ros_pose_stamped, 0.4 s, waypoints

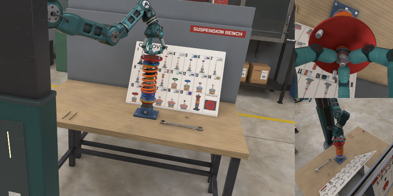R 566 -332 352, 0 1 -100, 14 99 1, 19, tips 0 -21 136, 15 9 136, -14 8 137. Base. Camera -887 -551 692, 92 14 -37, 18 -98 9
pose: {position: {x: 0.5658, y: -0.3317, z: 0.3522}, orientation: {x: 0.071, y: 0.998, z: 0.003, w: 0.000}}
gripper: {position: 0.0192}
thumb: {thumb_x: 0.0000, thumb_y: -0.0206, thumb_z: 0.1359}
index: {index_x: 0.0147, index_y: 0.0085, index_z: 0.1362}
middle: {middle_x: -0.0140, middle_y: 0.0081, middle_z: 0.1367}
base: {forward: 0.0000, left: 0.0000, turn_left: 0.000}

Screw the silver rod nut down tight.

pose: {position: {x: 0.5646, y: -0.3325, z: 0.3515}, orientation: {x: -0.219, y: 0.976, z: 0.000, w: 0.000}}
gripper: {position: 0.0153}
thumb: {thumb_x: 0.0000, thumb_y: -0.0158, thumb_z: 0.1367}
index: {index_x: 0.0157, index_y: 0.0091, index_z: 0.1372}
middle: {middle_x: -0.0112, middle_y: 0.0058, middle_z: 0.1366}
